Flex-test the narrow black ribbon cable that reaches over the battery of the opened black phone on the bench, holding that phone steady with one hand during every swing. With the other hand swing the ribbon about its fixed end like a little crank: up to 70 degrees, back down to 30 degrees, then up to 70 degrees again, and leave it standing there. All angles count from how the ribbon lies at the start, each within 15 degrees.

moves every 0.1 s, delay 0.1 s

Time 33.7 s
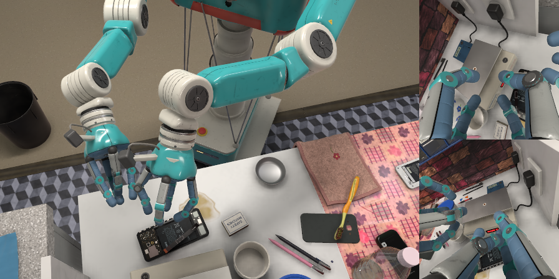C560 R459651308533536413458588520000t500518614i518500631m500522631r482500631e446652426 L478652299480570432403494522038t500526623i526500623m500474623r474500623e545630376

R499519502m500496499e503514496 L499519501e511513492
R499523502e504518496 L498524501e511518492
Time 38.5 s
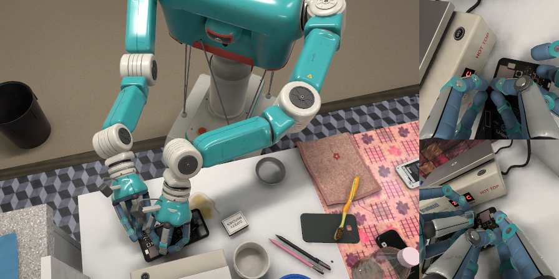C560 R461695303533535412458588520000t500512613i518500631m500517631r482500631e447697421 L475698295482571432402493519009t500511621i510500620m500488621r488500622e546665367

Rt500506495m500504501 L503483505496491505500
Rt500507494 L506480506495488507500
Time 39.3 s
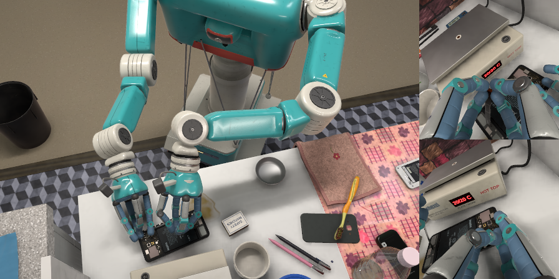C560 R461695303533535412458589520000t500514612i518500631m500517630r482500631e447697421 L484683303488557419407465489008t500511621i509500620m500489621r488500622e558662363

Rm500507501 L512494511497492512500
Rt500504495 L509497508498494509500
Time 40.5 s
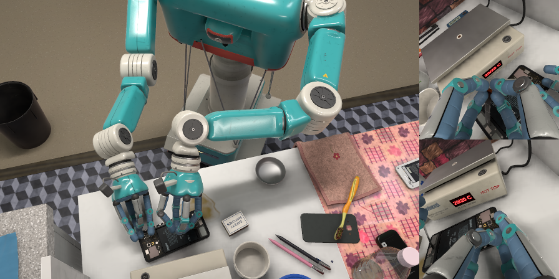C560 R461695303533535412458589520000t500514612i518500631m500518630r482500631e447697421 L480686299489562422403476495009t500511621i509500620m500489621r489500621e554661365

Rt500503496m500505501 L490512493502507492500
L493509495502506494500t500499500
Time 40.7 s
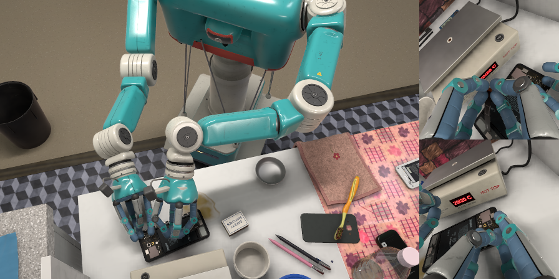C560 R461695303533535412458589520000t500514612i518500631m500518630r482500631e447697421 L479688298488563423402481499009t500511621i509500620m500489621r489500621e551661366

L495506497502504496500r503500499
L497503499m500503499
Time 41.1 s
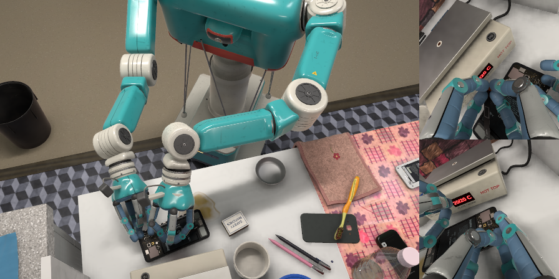C560 R461695303533535412458589520000t500514611i518500631m500517630r482500631e447697421 L477690297488565425401484503008t500510621i509500620m500488622r490500621e549661366

Rm500505502 Lr503500499
Rt500504497 Lm500504498
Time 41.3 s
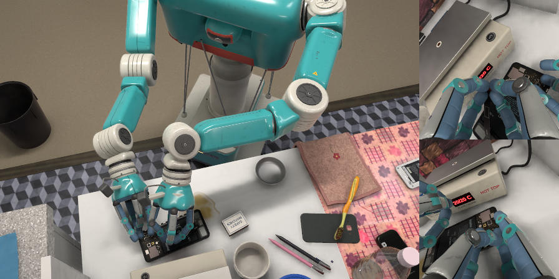C560 R461695303533535412458589520000t500513612i518500631m500517630r482500631e447697421 L477690297487565425401484503008t500510621i509500620m500488622r490500621e549661366

hold
Rm500506501
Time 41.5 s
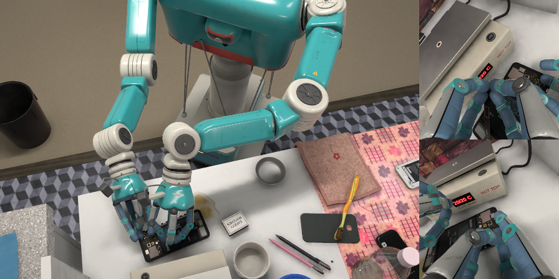C560 R461695303533535412458589520000t500513613i518500631m500518631r482500631e447697421 L477690297487565425401484503008t500510621i509500620m500488622r490500621e549661366

hold
L500501499
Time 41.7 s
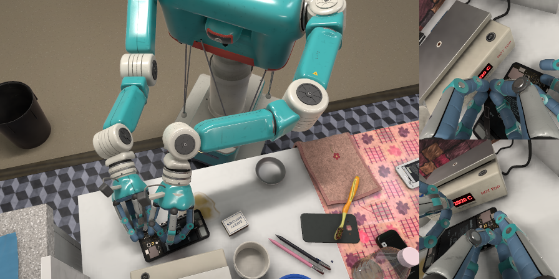C560 R461695303533535412458589520000t500512613i518500631m500519631r482500631e447697421 L477690297487565425401484503008t500510621i509500620m500488622r490500621e549661366

Rt500504495m500505500
Rm500505500
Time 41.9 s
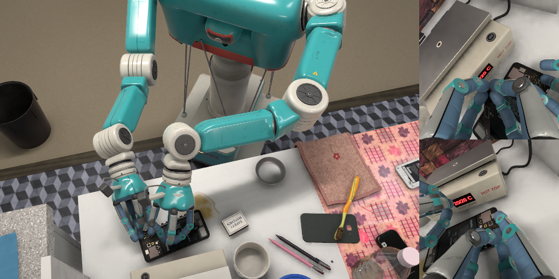C560 R461695303533535412458589520000t500512613i518500631m500518631r482500631e447697421 L478690297487565425401484503008t500510621i509500620m500489621r489500622e549661366

Rt500505496m500505500 L499500500
Rt500505496m500506500 L500499501r504500498
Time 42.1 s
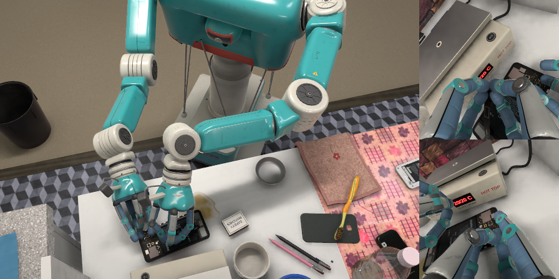C560 R461695303533535412458589520000t500512613i518500631m500518631r482500631e447697421 L477690297487565425401484503008t500510621i509500620m500489621r489500622e549661366

Rm500505499 L501498502499501501500
Rt500504496m500507499 L503496503499500502500
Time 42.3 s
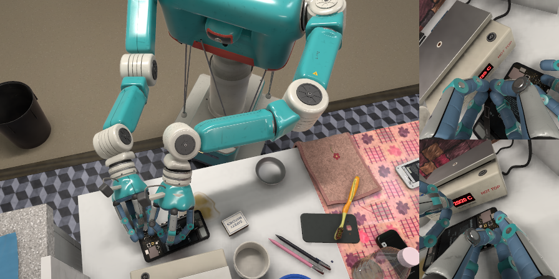C560 R461695303533535412458589520000t500513612i518500631m500517630r482500631e447697421 L478689298486564424402483504008t500510621i509500620m500489622r490500621e550661366

Rt500505496m500508499 L505493504499497504500
Rt500503498m500506499 L507490506498494507500
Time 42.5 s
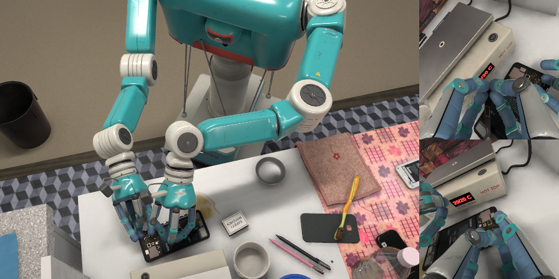C560 R461695303533535412458589520000t500515611i518500631m500517628r482500631e447697421 L479687298486563423402479501008t500510621i509500620m500489622r489500621e552661365

Rm500507501 L511489509497493510500
Rt500502499m500506501 L513489511497492512500
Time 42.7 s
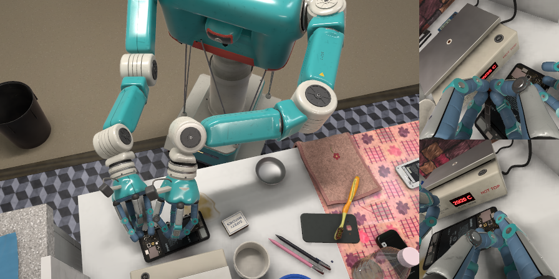C560 R461695303533535412458589520000t500516610i518500631m500517628r482500631e447697421 L481685300485561422404473497008t500510621i509500620m500489621r489500622e556661364

Rm500505501 L514491512497491512500
L513493511497492512500
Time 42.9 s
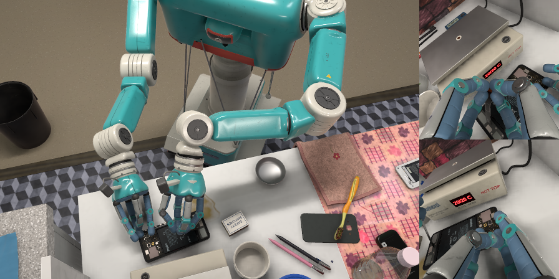C560 R461695303533535412458589520000t500516610i518500631m500518628r482500631e447697421 L484683302485557419407464492007t500510621i509500620m500489621r489500622e560662363

Rt500502499 L512495510498493510500
L510497508499494508500
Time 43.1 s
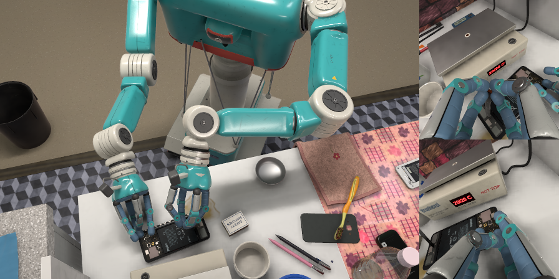C560 R461695303533535412458589520000t500516611i518500631m500518628r482500631e447697421 L488681305485554417412455487007t500510621i509500620m500489621r488500622e564662362

Rt500501500m500504502 L506499505500496506500r505500498
Rt500501499 L503500503501498504500
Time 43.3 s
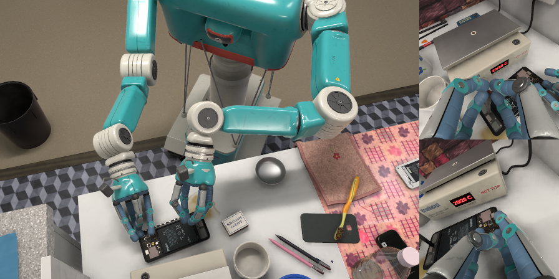C560 R461695303533535412458589520000t500516611i518500631m500518628r482500631e447697421 L489681305485554417414452485007t500510621i509500620m500489621r488500622e566663362

Rt500501500
L500501501
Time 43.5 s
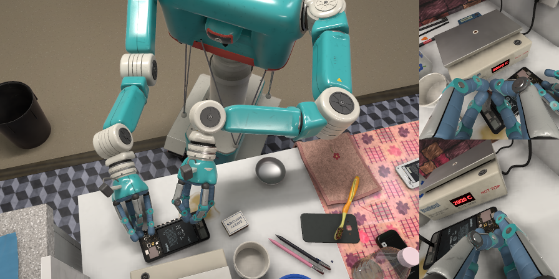C560 R461695303533535412458589520000t500516611i518500631m500518629r482500631e447697421 L489681306484554417415451484007t500510621i509500621m500489621r488500622e566663362

Rt500502499
Rt500501499
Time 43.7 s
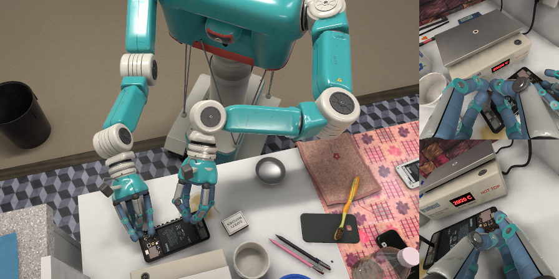C560 R461695303533535412458589520000t500516612i518500631m500518629r482500631e447697421 L489681306484554417415451484007t500510621i509500621m500490621r488500622e566663362

Rm500502500 L499501500m500502499
Rm500501500 L499500499t500502501i502500501m500499500r502500499
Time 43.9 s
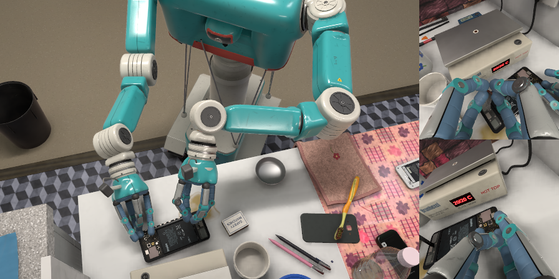C560 R461695303533535412458589520000t500516612i518500631m500518629r482500631e447697421 L489681306485554417414451484007t500510621i509500621m500490621r488500622e566663362

Rt500503498m500499500 L498498499t500508502i508500502m500493502r495500501
Rm500498499 L498497499t500511502i512500502m500489502r490500501
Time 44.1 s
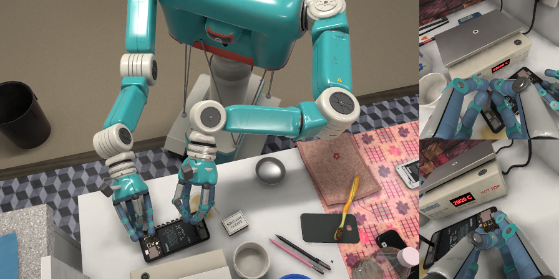C560 R461695303533535412458588520000t500516612i518500631m500518629r482500631e447697421 L489680305485554417414451484015t500515622i513500622m500486622r486500623e566663362

Rt500501500m500497499 L498497499t500508502i509500502m500491502r492500501
Rt500501498m500495498 L498497499t500509501i510500501m500490501r490500501
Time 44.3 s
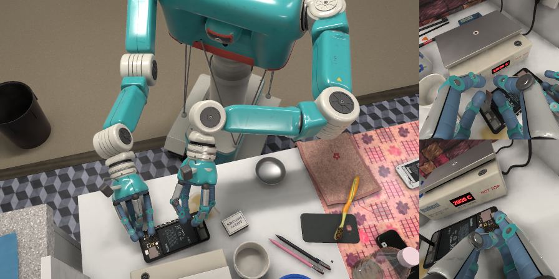C560 R461695303533535412458588520000t500516612i518500631m500518628r482500631e447697421 L489680305485554417414451484027t500520623i519500623m500480623r480500623e566663362

R499503502t500502498m500494498 L498496499t500506500r493500500
R499502502m500493498 L497495500i505500500
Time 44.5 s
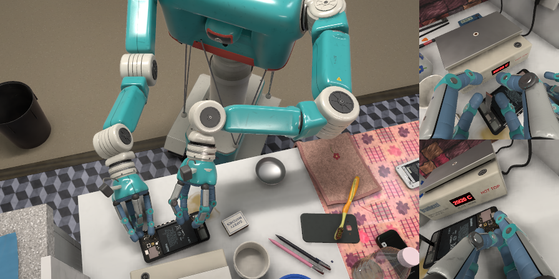C560 R461695303533536412458588520000t500515612i518500631m500517628r482500631e447697421 L489679305485554417414451484035t500524623i523500623m500476623r476500624e565662362

R499499502m500491497 L498492501
R499495503m500490496 L499488502
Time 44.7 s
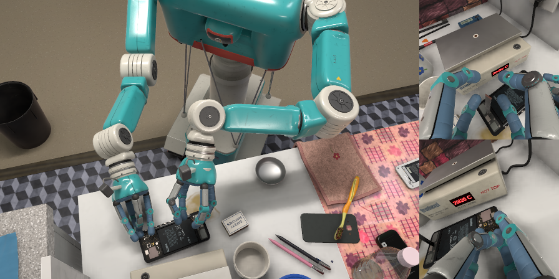C560 R461695303533536413458588521000t500516612i518500631m500518628r482500631e447696421 L488677305484554417414451484037t500525623i525500623m500475623r475500623e565661362

R499489504t500501499m500497499 L501483505t500505500i506500500m500494500r495500500
R499483505m500504500 L505480512t500507500i507500500m500493500r494500500
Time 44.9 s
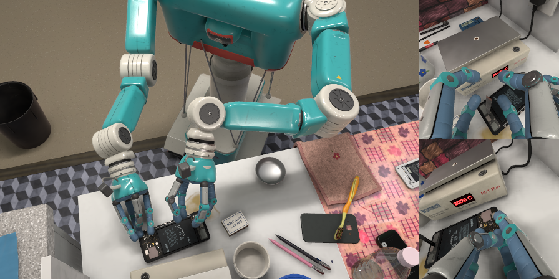C560 R461693303533536413458588521000t500516612i518500631m500518628r482500631e447696421 L489674305485554417414451484040t500527623i526500623m500473623r473500623e565660362

R499480510m500505501 L509480519t500505500i505500500m500495500
R499481521m500505500 L513483524t500509500i510500500m500491500r490500500
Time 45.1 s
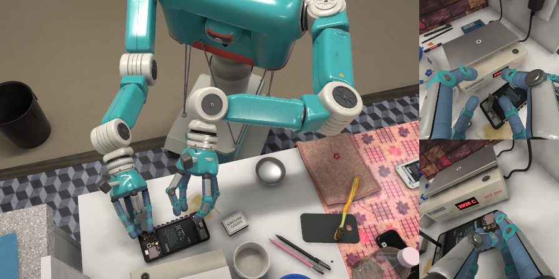C560 R461688305533536413458588521000t500517611i518500631m500521629r482500631e447696421 L491670309485554417414451484049t500531623i531500623m500469623r470500623e567657362

R498485531t500502499m500502500 L513485525t500505500i505500500m500495500r495500500e520501498
R498487538t500503499m500500501 L510490519t500511500i512500500m500488500r488500500e518501499
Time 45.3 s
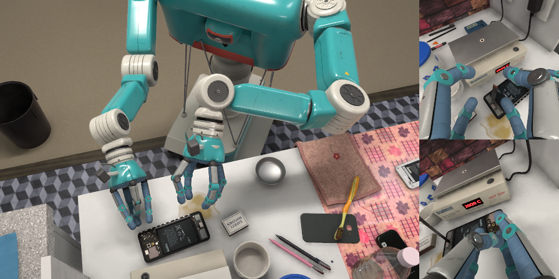C560 R461685311532536412458588521000t500517611i518500631m500523629r482500631e448701423 L494666314484554417415451484058t500536623i536500623m500465624r465500623e570657362

R498489538t500504499m500498501 L506495512t500509500i510500500r490500500e514501499
R498491529t500504499 L503497506
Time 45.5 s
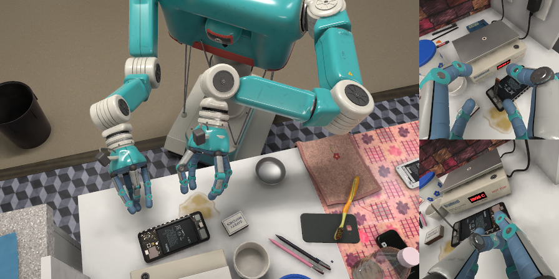C560 R460682320532536412458588521000t500519611i518500631m500523630r482500631e449707426 L496665317484554417414451484070t500542623i542500623m500459624r459500623e571656362

R499497518m500498500
R499498509t500503498
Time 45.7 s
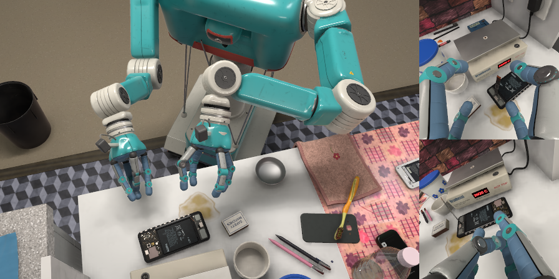C560 R460682324532536412458588521000t500521611i518500631m500524630r482500631e450709428 L496665317485554417414451484075t500545623i545500623m500456624r455500623e571656362

Rt500502499m500498500
R499500501t500502498
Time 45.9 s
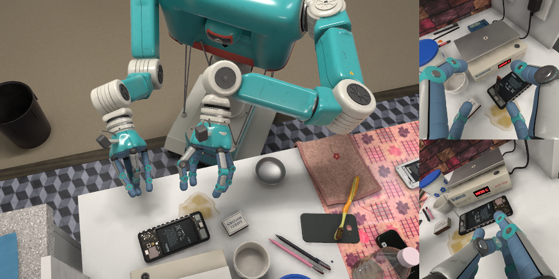C560 R460681324533536413458588521000t500521611i518500631m500524630r482500631e450710428 L496665317485554417414451484076t500545623i545500623m500456623r455500623e571656362

Lm500499500
hold
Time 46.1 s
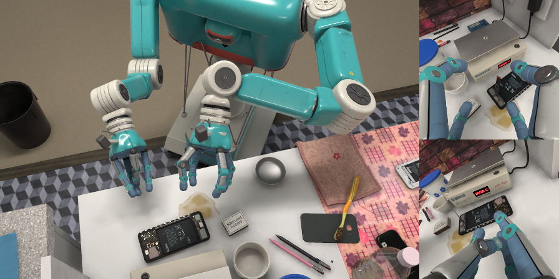C560 R460681324533536413458588521000t500521611i518500631m500525631r482500631e450709428 L496665317485554417414451484076t500545623i545500623m500456623r455500623e571656362

Rt500501499m500497500
R499500500 L498500502
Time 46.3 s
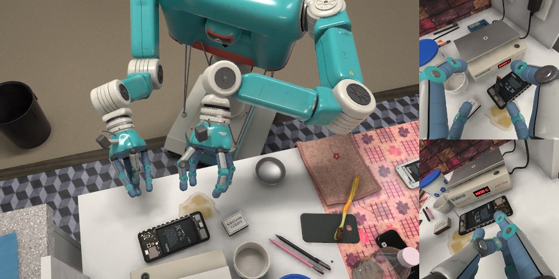C560 R460681324533536413458588521000t500521611i518500631m500525631r482500631e450709428 L496665317485554417414451484076t500545623i545500623m500455623r455500623e571656362

Rm500497500
Rm500498500
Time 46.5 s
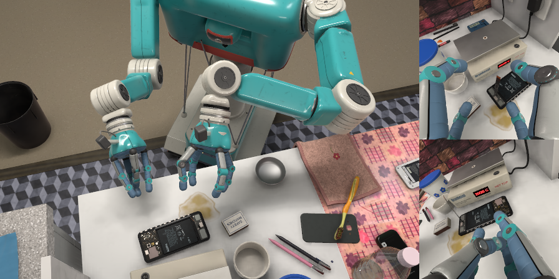C560 R460681324533536413458588521000t500521611i518500631m500526631r482500631e450709428 L496665317485554417414451484076t500545623i545500623m500455623r455500623e571656362

hold
hold
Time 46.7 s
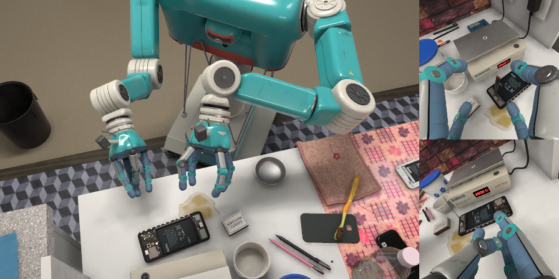C560 R460681324533536413458588521000t500521611i518500631m500526631r482500631e450709428 L496665317485554417414451484076t500545623i545500623m500455623r455500623e571656362

hold
hold
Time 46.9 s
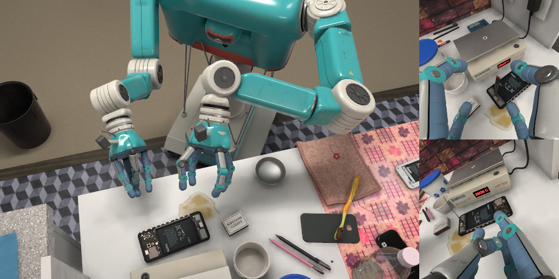C560 R460681324533536413458588521000t500521611i518500631m500526631r482500631e450709428 L496665317485554417414451484076t500545623i545500623m500455623r455500623e571656362

hold
Rt500502498
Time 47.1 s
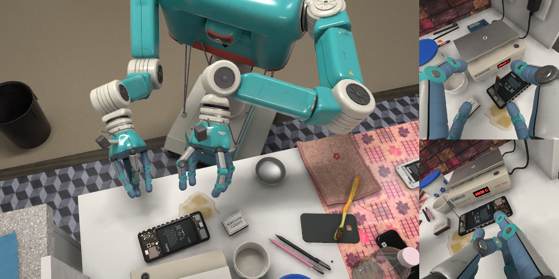C560 R460681324533536413458588521000t500521611i518500631m500526631r482500631e450709428 L496665317485554417414451484076t500545623i545500623m500455623r455500623e571656362

hold
hold
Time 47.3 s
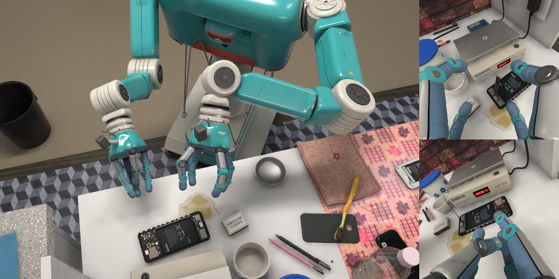C560 R460681324533536413458588521000t500521611i518500631m500526631r482500631e450709428 L496665317485554417414451484076t500545623i545500623m500455623r455500623e571656362

hold
hold
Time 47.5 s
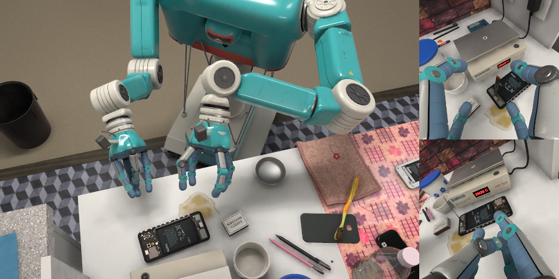C560 R460681324533536413458588521000t500521611i518500631m500526631r482500631e450709428 L496665317485554417414451484076t500545623i545500623m500455623r455500623e571656362

hold
hold
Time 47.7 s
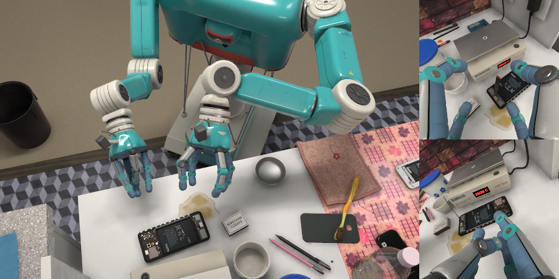C560 R460681324533536413458588521000t500521611i518500631m500526631r482500631e450709428 L496665317485554417414451484076t500545623i545500623m500455623r455500623e571656362

hold
hold
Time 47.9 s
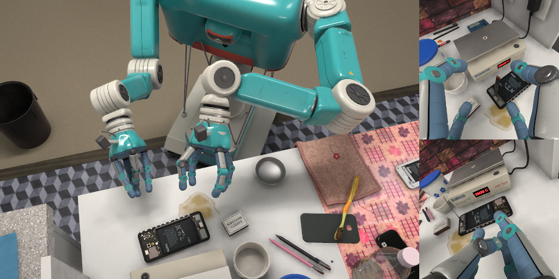C560 R460681324533536413458588521000t500521611i518500631m500526631r482500631e450709428 L496665317485554417414451484076t500545623i545500623m500455623r455500623e571656362

hold
hold
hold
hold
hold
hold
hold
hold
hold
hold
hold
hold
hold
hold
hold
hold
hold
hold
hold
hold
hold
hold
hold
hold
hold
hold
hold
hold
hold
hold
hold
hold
Rt500503498
hold
Rt500502498
hold
hold
hold
hold
hold
hold
hold
hold
hold
hold
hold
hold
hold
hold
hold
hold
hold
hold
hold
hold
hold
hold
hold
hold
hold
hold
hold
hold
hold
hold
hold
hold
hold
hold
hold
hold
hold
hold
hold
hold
Rt500501499
hold
hold
hold
hold
hold
hold
hold
hold
hold
hold
hold
Rt500502498
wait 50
done
